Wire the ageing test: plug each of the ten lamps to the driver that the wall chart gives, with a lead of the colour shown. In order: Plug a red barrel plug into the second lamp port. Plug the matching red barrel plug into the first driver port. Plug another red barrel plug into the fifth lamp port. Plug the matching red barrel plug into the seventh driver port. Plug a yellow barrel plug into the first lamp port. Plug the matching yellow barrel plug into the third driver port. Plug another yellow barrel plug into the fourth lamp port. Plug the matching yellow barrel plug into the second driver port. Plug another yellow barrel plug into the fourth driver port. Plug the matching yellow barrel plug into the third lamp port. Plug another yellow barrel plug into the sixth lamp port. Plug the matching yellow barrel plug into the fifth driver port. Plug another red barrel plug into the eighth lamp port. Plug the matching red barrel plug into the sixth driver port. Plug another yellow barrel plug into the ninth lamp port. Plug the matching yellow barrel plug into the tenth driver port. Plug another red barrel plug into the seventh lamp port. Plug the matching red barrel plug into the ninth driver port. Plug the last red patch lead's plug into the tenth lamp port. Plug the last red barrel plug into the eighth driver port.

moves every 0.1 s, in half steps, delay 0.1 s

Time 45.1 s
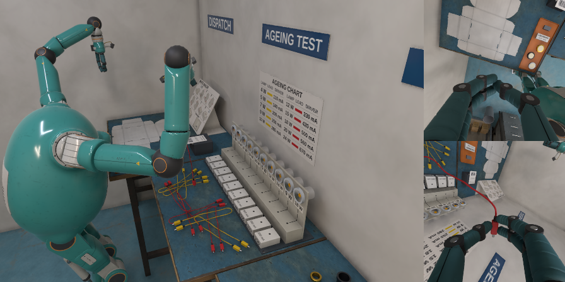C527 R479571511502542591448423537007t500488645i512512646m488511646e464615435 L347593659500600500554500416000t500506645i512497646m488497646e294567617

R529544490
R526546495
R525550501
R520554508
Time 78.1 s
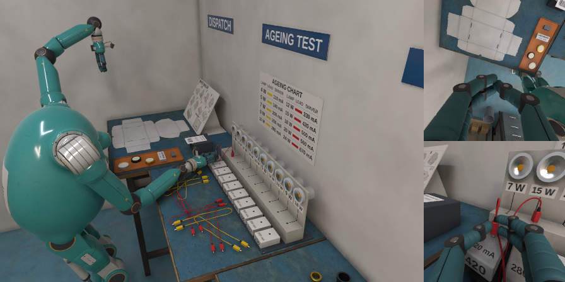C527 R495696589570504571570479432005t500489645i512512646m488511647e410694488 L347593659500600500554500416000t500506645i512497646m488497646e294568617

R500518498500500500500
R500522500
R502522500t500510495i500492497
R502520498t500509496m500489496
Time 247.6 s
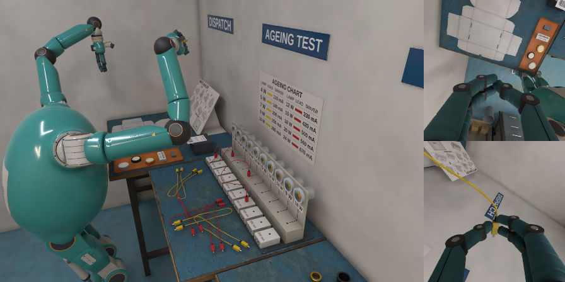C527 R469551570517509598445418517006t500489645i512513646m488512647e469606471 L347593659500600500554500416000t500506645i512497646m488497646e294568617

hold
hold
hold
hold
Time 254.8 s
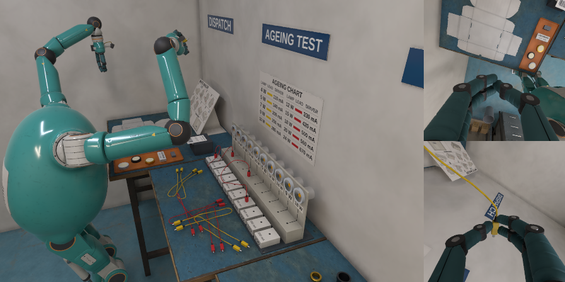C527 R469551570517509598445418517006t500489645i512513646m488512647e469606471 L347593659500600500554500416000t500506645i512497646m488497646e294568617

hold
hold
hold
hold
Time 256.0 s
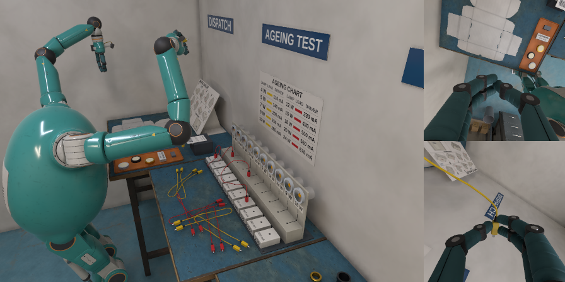C527 R469551570517509598445418517006t500489645i512513646m488512647e469606471 L347593659500600500554500416000t500506645i512497646m488497646e294568617

hold
hold
hold
hold
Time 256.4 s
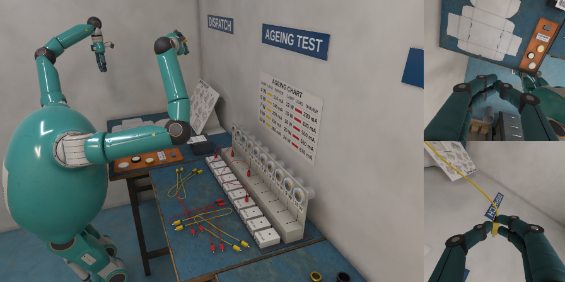C527 R469551570517509598445418517006t500489645i512513646m488512647e469606471 L347593659500600500554500416000t500506645i512497646m488497646e294568617

hold
hold
hold
R502506487
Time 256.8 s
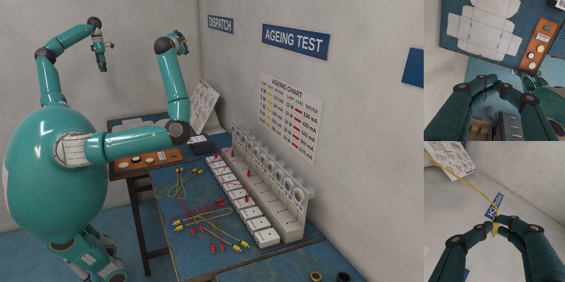C527 R469551570517509598445418517006t500489645i512513646m488512647e469606471 L347593659500600500554500416000t500506645i512497646m488497646e294568617

R507514474
R513524453
R515534434
R517538423
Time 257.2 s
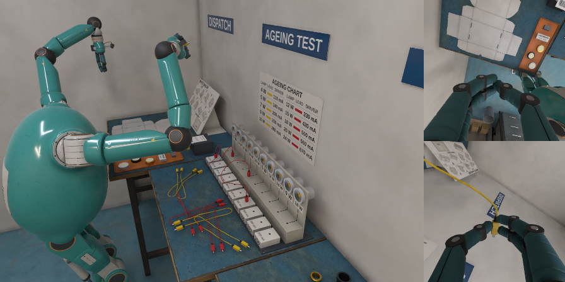C527 R471553565517508598445418517006t500489645i512513646m488512647e469610465 L347593659500600500554500416000t500506645i512497646m488497646e294568617

R517540421
R517540421
R517542421
R519540421
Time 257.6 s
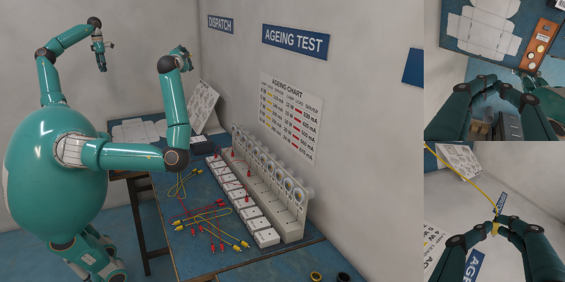C527 R475563545517508598445418516006t500489645i512513646m488512647e468619449 L347593659500600500554500416000t500506645i512497646m488497646e294568617

R519540421
R519540423498500500500
R519540423
R519540421
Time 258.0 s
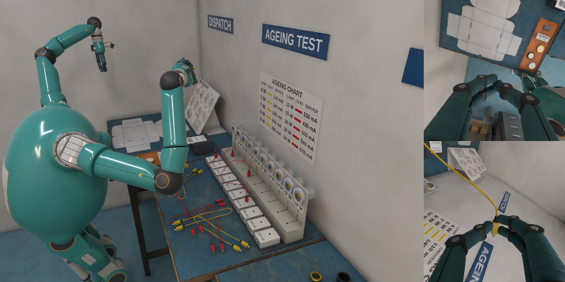C527 R479572528517508598446418517006t500489645i512513646m488512647e463630434 L347593659500600500554500416000t500506645i512497646m488497646e294568617

R517542423
R518546437
R518550456
R515554481
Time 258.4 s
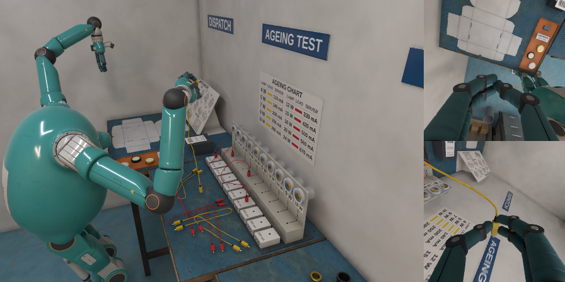C527 R482580514517508598446418517006t500489645i512513646m488512647e457641426 L347593659500600500554500416000t500506645i512497646m488497646e294568617

R511554502
R506540511
R507526513498500498500
R508530521497502495500
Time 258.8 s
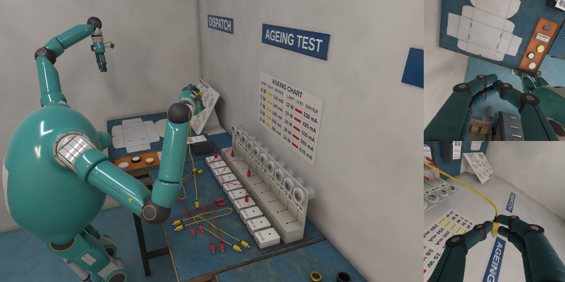C527 R485591513517509598446418517006t500489645i512513646m488512647e453650425 L347593659500600500554500416000t500506645i512497646m488497646e294568617

R512544530498504490500
R514556540496510478500
R515558544491516463500
R513554544484522450500
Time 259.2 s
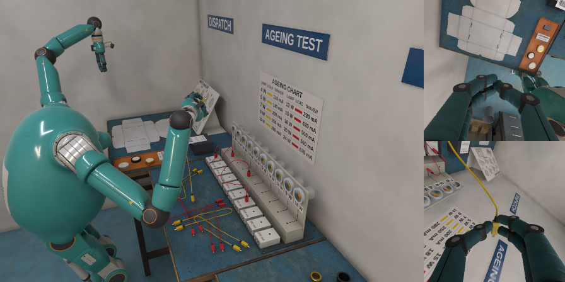C527 R487599518521509597439423521006t500489645i512513646m488512647e451656427 L347593659500600500554500416000t500506645i512497646m488497646e294568617

R511550543480526441500
R509544543475528436500e493514507
R509544545469528437500e502512518
R511540547465528438500e509508527
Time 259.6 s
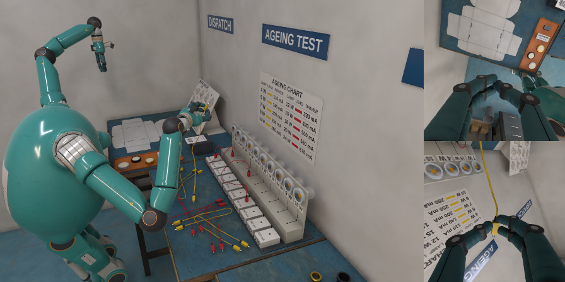C527 R490612529545510589418465545006t500489645i512513646m488512647e449660428 L347593659500600500554500416000t500506645i512497646m488497646e294567617

R513542546464526440500e513508532
R511540547460526443500e516502540
R511540547457526445500e519498545
R512538549453524446500e522494551
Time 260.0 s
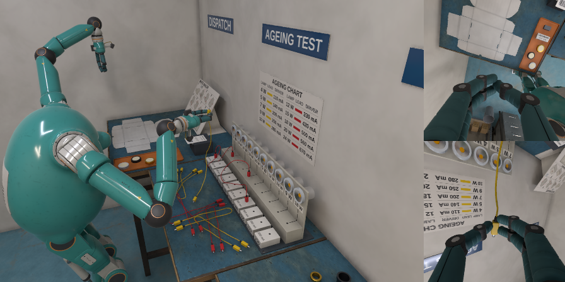C527 R493621539565509576424517563006t500489645i512513646m488512647e452662435 L347593659500600500554500416000t500506645i512497646m488497646e294567617

R514542550449522449500e523492555
R514540550446522452500
R514538550444520454500
R514540552442518456500
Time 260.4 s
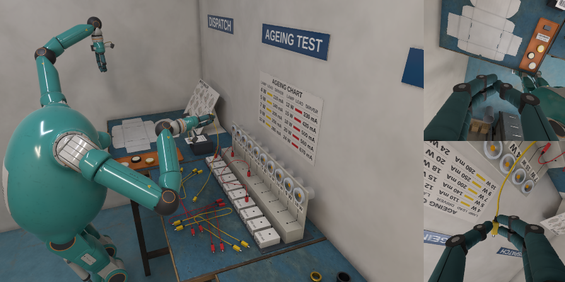C527 R495629548577508563446561558006t500489645i512513646m488512647e456660446 L347593659500600500554500416000t500506645i512497646m488497646e294567617

R512540553439516459500
R513540555437514461500
R513540555436514464500
R512542553434512466500
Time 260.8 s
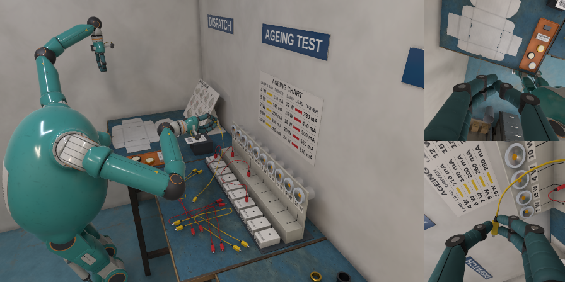C527 R499639561587507548481596521006t500489645i512513646m488512647e461654460 L347593659500600500554500416000t500506645i512497646m488497646e294567617

R512542553434510466500
R514544552433506469500
R512544553431506471500
R514544552431504471500
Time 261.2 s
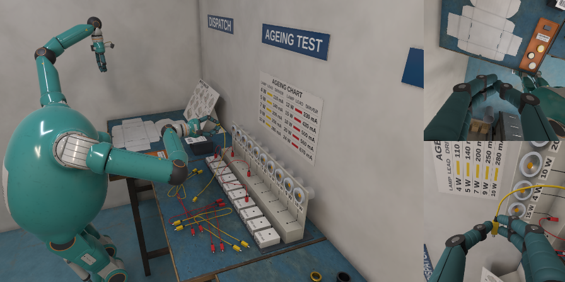C527 R501647571591505540504598478006t500489645i512513646m488512647e463649474 L347593659500600500554500416000t500506645i512497646m488497646e294567617

R514546552431502473500
R514546548429502473500
R513548546429500473500
R513550544430498475500
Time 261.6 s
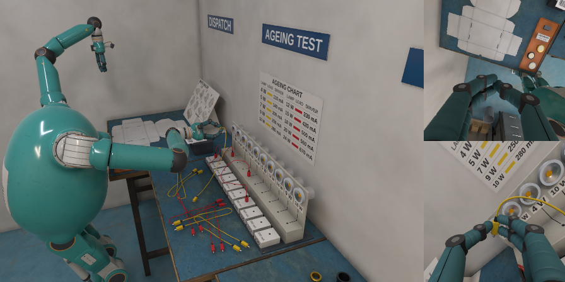C527 R504656581594504535522571433006t500489645i512513646m488512647e462644487 L347593659500600500554500416000t500506645i512497646m488497646e294567617

R514554542430498475500
R516556538430498475500
R515558536432498475500
R514558530441498479500
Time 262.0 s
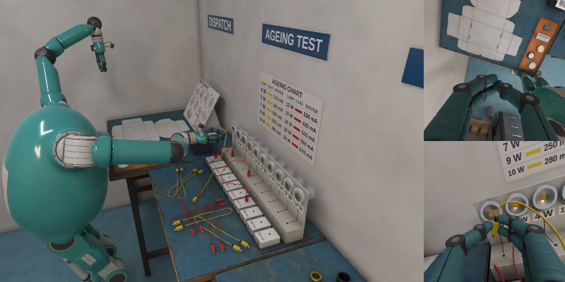C527 R508669591594503534533515407006t500489645i512513646m488512647e457642499 L347593659500600500554500416000t500506645i512497646m488497646e294567617

R513560522454498485500
R511552516469498490500
R510542510485498495500
R507528505494500499500
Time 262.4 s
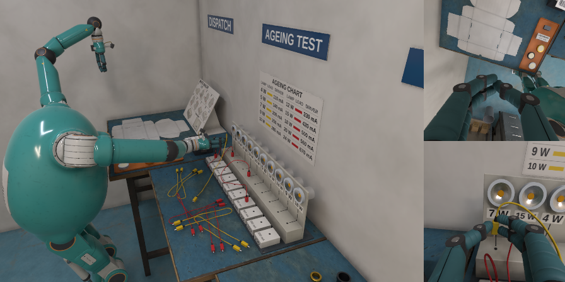C527 R511680596594502534534483408006t500489645i512513646m488512647e451645508 L347593659500600500554500416000t500506645i512497646m488497646e294567617

R502518502
hold
hold
hold
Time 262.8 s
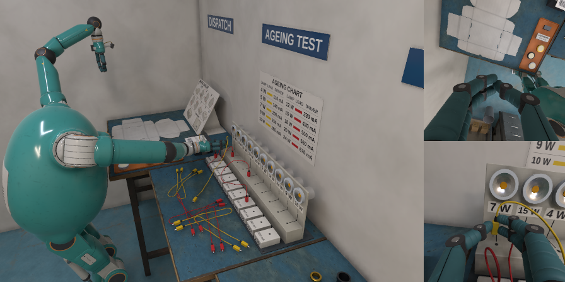C527 R511683596594503534534482408006t500489645i512513646m488512647e448647510 L347593659500600500554500416000t500506645i512497646m488497646e294567617

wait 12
R502504498
R503510495500500498500
R504516491
R504518491500500498500
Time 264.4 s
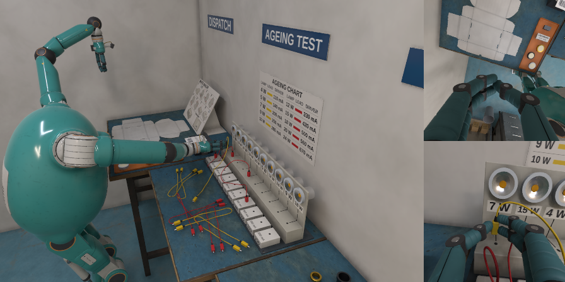C527 R512684596594503534534482408006t500489645i512513646m488512647e448648510 L347593659500600500554500416000t500506645i512497646m488497646e294567617

R505516493
R502516498
R502512500
R500508500
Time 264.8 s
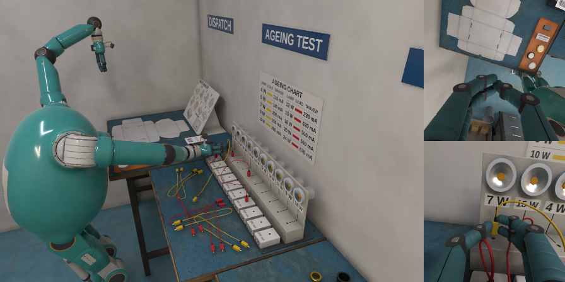C527 R512687594594502534534481408006t500489645i512513646m488512647e447650510 L347593659500600500554500416000t500506645i512497646m488497646e294567617

R500504500
hold
R500502500
hold
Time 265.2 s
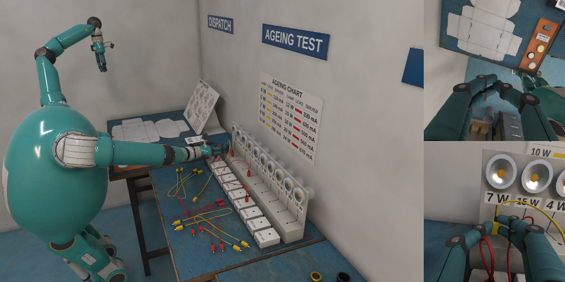C527 R513689594594502534534481408006t500489645i512513646m488512647e446651510 L347593659500600500554500416000t500506645i512497646m488497646e294567617

hold
hold
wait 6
R500504500
R500508500
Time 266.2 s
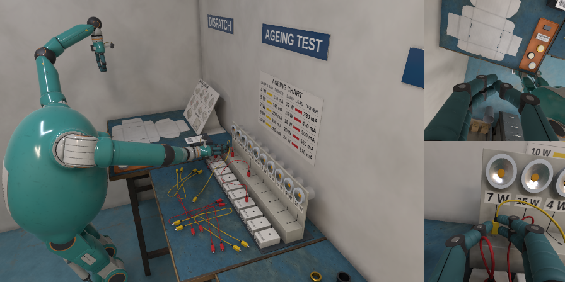C527 R513689594594502534534481408006t500489645i512513646m488512647e446651510 L347593659500600500554500416000t500506645i512497646m488497646e294567617

R500514500
R500520500
R500522500
R500522500t500508496i500494498m500492497
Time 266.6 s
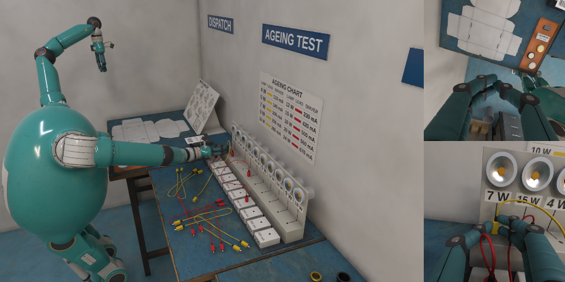C527 R513690594594501534534481408006t500489645i512513646m488512647e445652511 L347593659500600500554500416000t500506645i512497646m488497646e294567617

R500518500
R500512498m500491497
R500506498t500509497i500493498
R500498498t500510496m500490497
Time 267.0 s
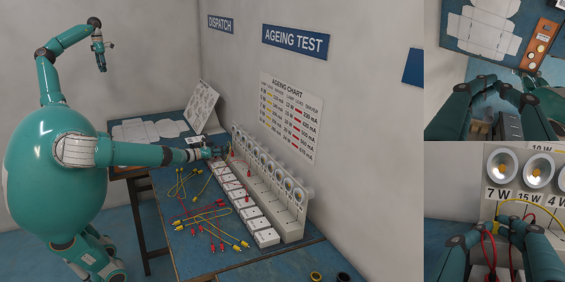C527 R513691595594501534534481408006t500490645i512513646m488512647e444653512 L347593659500600500554500416000t500506645i512497646m488497646e294567617

R500498500500500502500
R500498500
Rt500509497i500494498m500492497
Rt500508497i500495498
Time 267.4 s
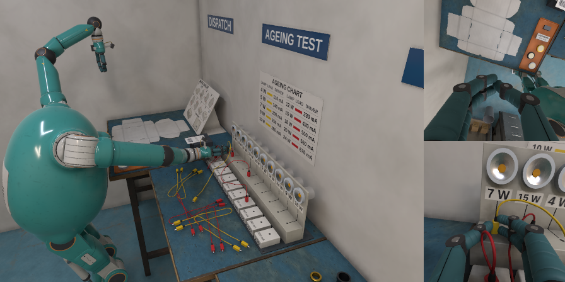C527 R513691595594502534534481408006t500490645i512513646m488512647e445652511 L347593659500600500554500416000t500506645i512497646m488497646e294568617

Rt500507497m500493497
Rt500506497
Rt500506498i500496499m500494498
Rt500505498i500497499
Rt500506498
hold
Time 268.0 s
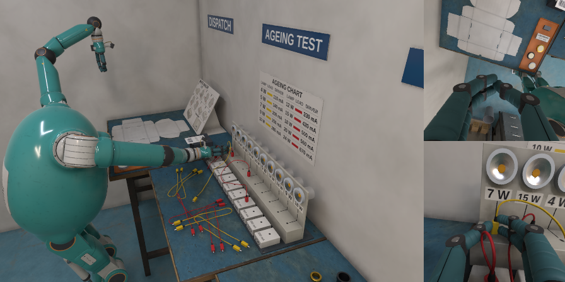C527 R513691594594502534534481408007t500489646i512513646m488512647e445652511 L347593659500600500554500416000t500506645i512497646m488497646e294567617

Rt500505498
hold
Rm500495498
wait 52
Ri500497499
Rt500501499i500500499m500498499
Rt500491500i500508501m500507500
Rt500485500i500515500m500513499
Rt500481500i500516500m500514499
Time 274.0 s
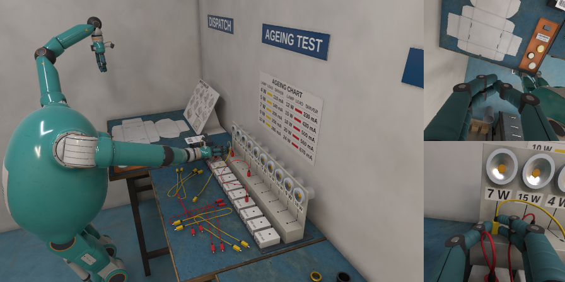C527 R513691594594502534534481408010t500487646i512514646m488514647e445652511 L347593659500600500554500416000t500506645i512497646m488497646e294567617

Rm500513500
Ri500506500
Rm500505500
hold
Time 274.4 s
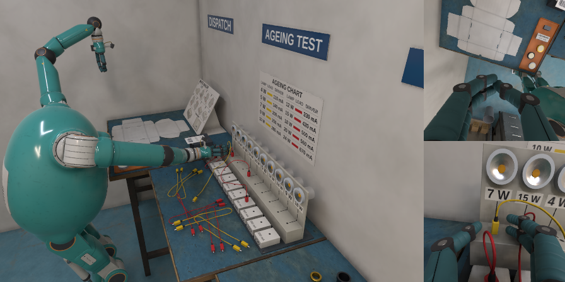C527 R512691594594502534534481408043t500469646i512529646m488528647e445652511 L347593659500600500554500416000t500506645i512497646m488497646e294567617

hold
R498500498
R493496497
R489492496
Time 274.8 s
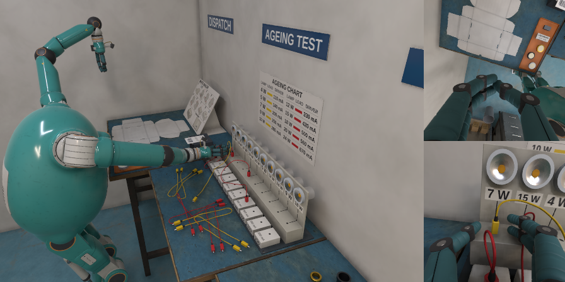C527 R512691594594502534534481408045t500468646i512530647m488530647e445652511 L347593659500600500554500416000t500506645i512497646m488497646e294567617

R489490496
R489492496498500502500
R485488495497500507500
R478482492498500509500
